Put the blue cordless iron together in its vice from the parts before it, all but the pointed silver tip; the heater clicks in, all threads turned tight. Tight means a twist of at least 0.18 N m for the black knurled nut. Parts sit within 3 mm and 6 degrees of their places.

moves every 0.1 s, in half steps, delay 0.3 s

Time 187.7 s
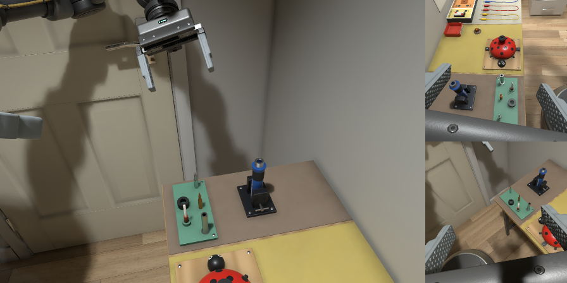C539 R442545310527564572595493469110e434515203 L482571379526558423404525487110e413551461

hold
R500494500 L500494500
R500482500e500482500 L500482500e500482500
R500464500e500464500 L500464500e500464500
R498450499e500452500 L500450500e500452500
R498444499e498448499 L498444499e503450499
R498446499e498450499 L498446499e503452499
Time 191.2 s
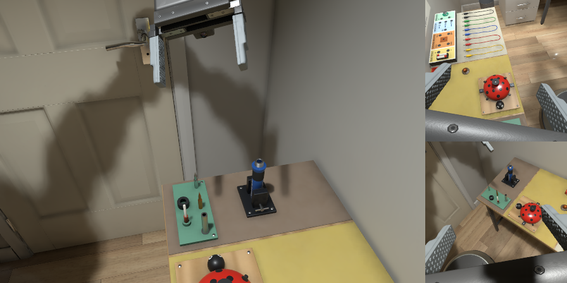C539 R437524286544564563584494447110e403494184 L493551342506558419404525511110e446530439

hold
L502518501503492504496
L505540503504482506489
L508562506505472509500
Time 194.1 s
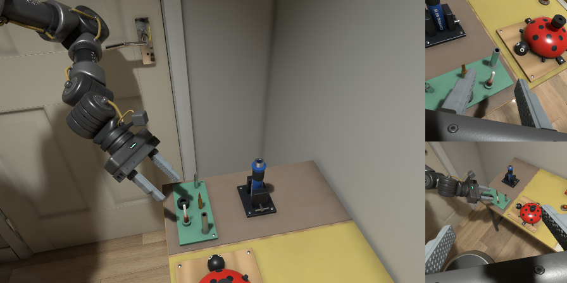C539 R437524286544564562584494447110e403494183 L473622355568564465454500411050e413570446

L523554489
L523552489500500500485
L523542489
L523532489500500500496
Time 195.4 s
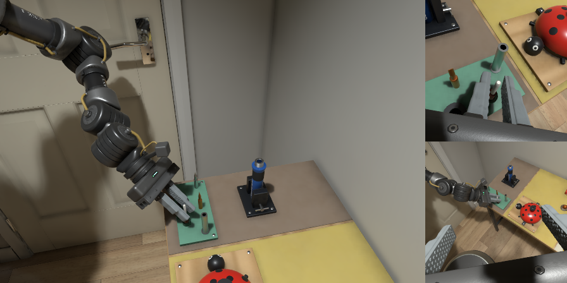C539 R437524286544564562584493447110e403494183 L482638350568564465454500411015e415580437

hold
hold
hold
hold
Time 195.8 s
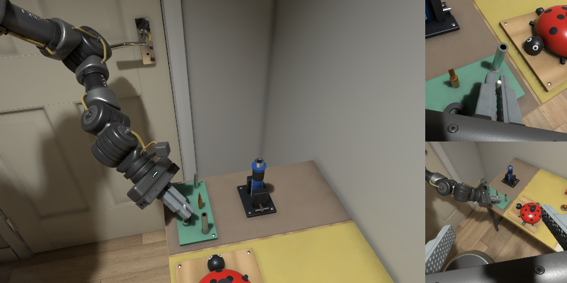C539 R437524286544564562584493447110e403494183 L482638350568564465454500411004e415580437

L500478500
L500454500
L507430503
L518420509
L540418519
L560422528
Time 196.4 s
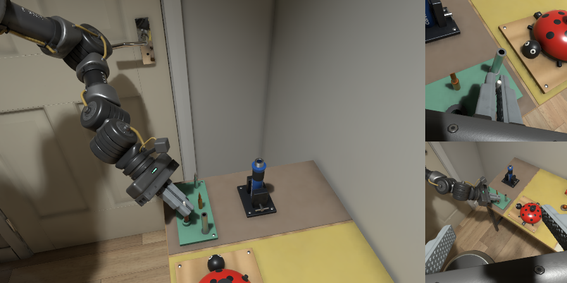C539 R437524286544564562584493447110e403494183 L483634350569564465454500411004e415578439

L572430534
L579434538
L579442538
L574450535
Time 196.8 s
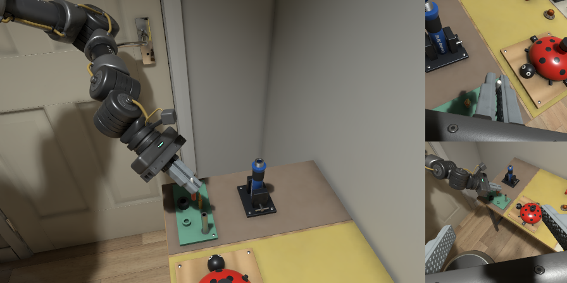C539 R437524286544564562584493447110e403494183 L489618354569563465454500411004e423567443

L561462529
L545474522
L523486511
L509494504
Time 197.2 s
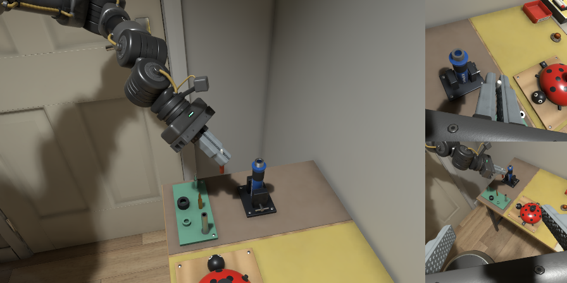C539 R437524286544564562584493447110e403494183 L505607361568564465454500411004e429556445

hold
hold
L512500503
L526500506
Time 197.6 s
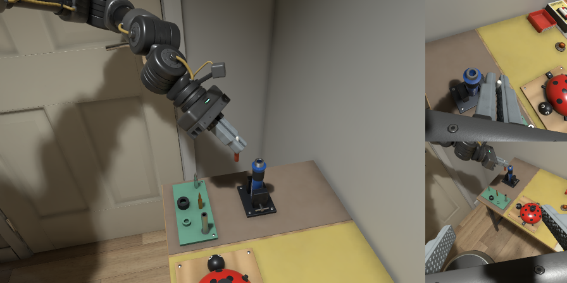C539 R437524286544564562584493447110e403494183 L511603364568564465454500411004e431554445

L541500511
L548502512
L545504513
L535506510
L523508507
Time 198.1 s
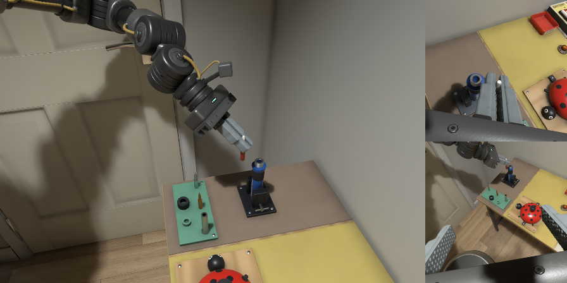C539 R437524286544564562584493447110e403494183 L515603365568564465454500411004e433554443

L513510504
L504512502
L502514501
L500514500
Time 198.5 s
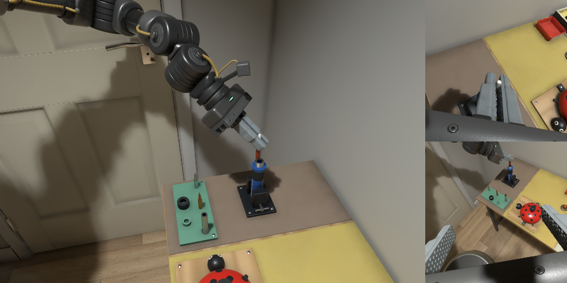C539 R437524286544564562584493447110e403494183 L523605367568564465454500411004e435555441

L500514500
L498512499
L498510499
hold
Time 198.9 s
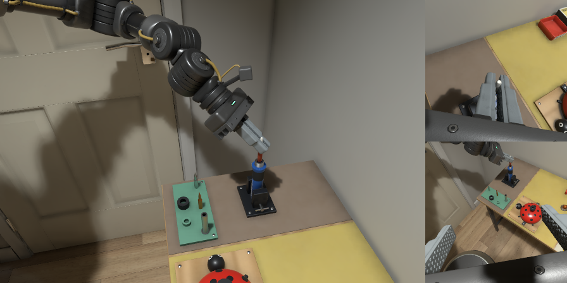C539 R437524286544564562584493447110e403494183 L524607368568564465454500411004e435557440

hold
hold
L500506500
L500510500
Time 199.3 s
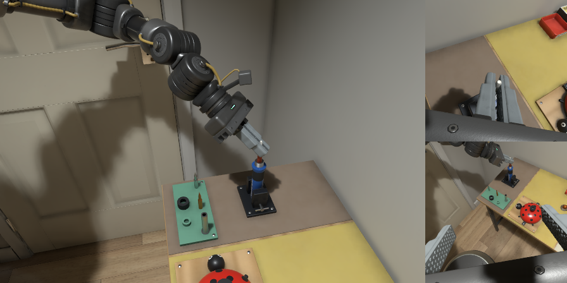C539 R437524286544564562584493447110e403494183 L524609367569564465454500411004e434558440

L500512500
L500516500
L500520500
L500522500
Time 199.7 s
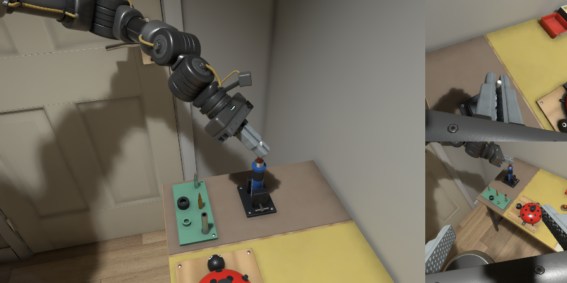C539 R437524286544564562584493447110e403494183 L524610368569563465454500411004e434558440

L500522500
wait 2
L500514500
L500506500
L500502500
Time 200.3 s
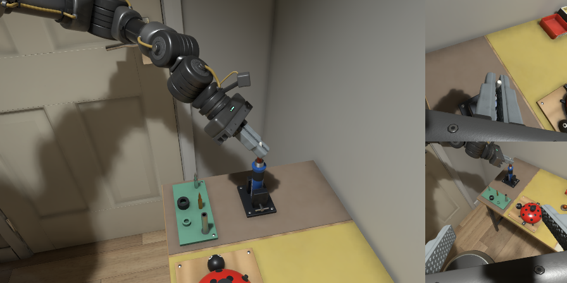C539 R436524286544564563584493447110e403494183 L524610368569563465454500411004e434559440

L500498500
hold
hold
hold
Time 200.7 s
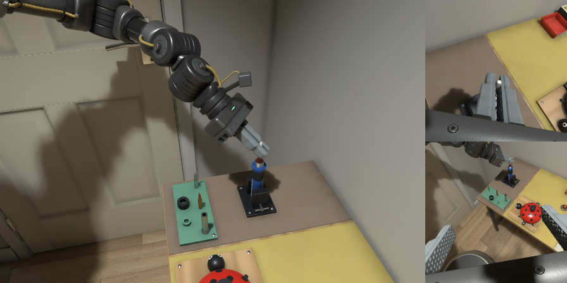C539 R437524286544564562584494447110e403494183 L524610368568564465454500411004e434558440

hold
L498498499500500500516
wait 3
L500498500
hold
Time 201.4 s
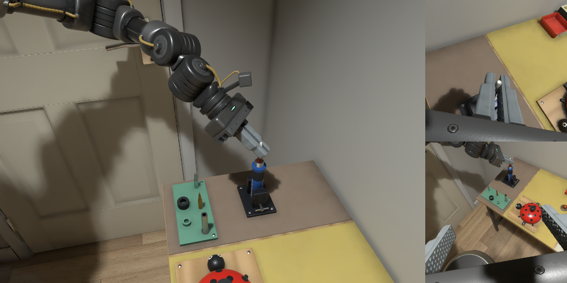C539 R437524286544564562584493447110e403494183 L524610368569564465454500411012e434558440

hold
hold
hold
L475498510500500500503
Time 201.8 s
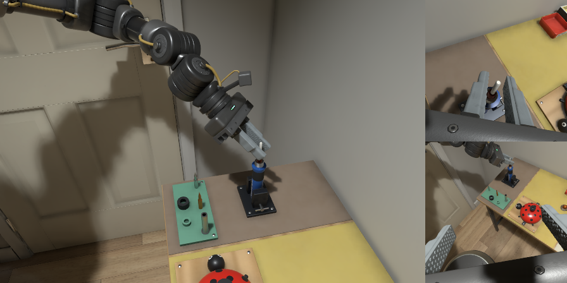C539 R437524286544564562584493447110e403494183 L524610368568564465454500411020e434558440

L448500520500500500506
L420510515500498500500
L404526501500494500500
L397538489501492498500
L400546481499492497500
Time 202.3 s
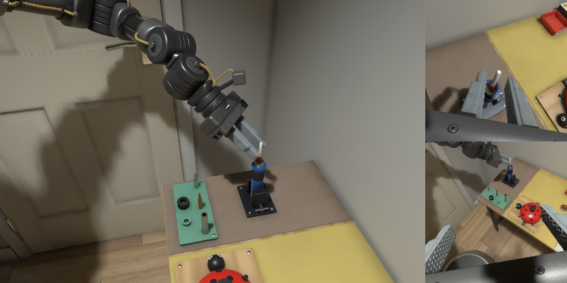C539 R437524286544564563584494447110e403494183 L519610369568564465454500411026e431556443

L408554478498492499500
L416566480498492499503
L430576484500492500500e461564484
L446578488501492498500e462566477
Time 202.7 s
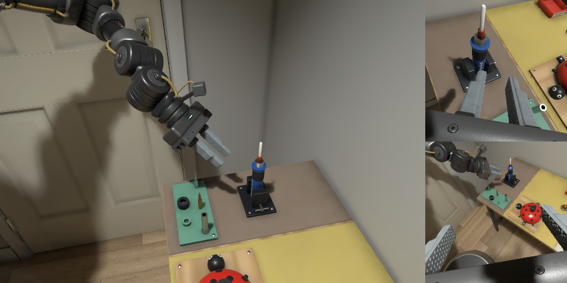C539 R437524286544564563584494447110e403494183 L500616368571563468458500409026e422558449

L466570493
L480556495
L492530498
L496512498
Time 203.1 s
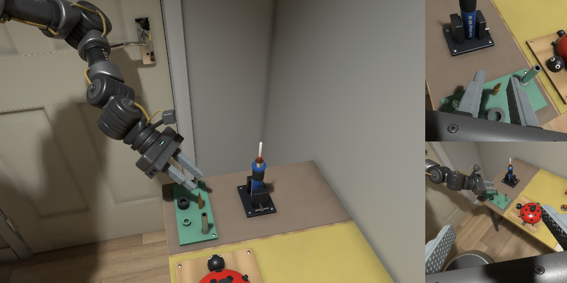C539 R437524286544564562584493447110e403494183 L486630365572563472463500407029e415569446

hold
hold
hold
L513508495500498500497
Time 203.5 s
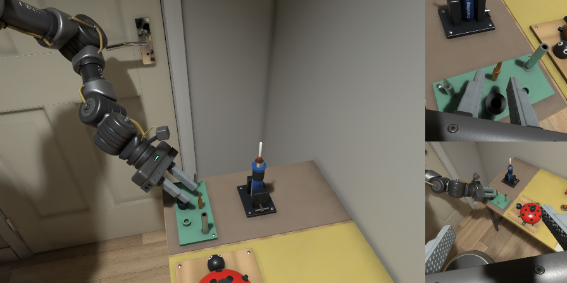C539 R437524286544564562584493447110e403494183 L483638364573562472464501407029e411575444

L524518491500498500494
L529522490
L527520491500500500496
L522518491
L519516493
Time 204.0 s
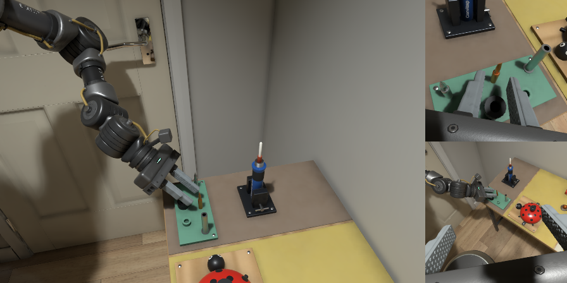C539 R437524286544564562584493447110e403494183 L485639363573563473465500406023e412576442

hold
L505502498
L500500500
L500500500500500500480
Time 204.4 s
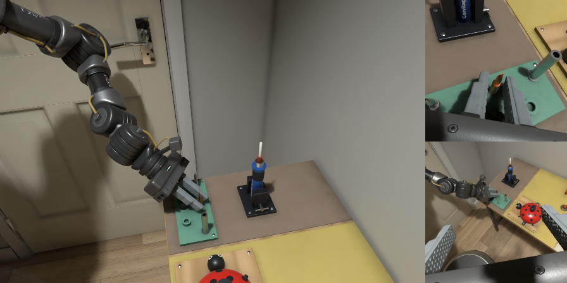C539 R437524286544564562584493447110e403494183 L490643362573563473465500406019e414579438

hold
hold
hold
hold
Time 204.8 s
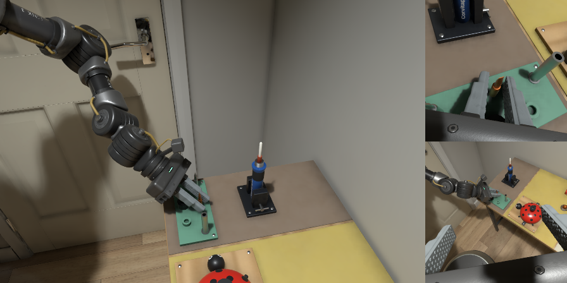C539 R437524286544564562584493447110e403494183 L490644361573563473465500406019e414579438

hold
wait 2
L500476500
L500450500
L504422500
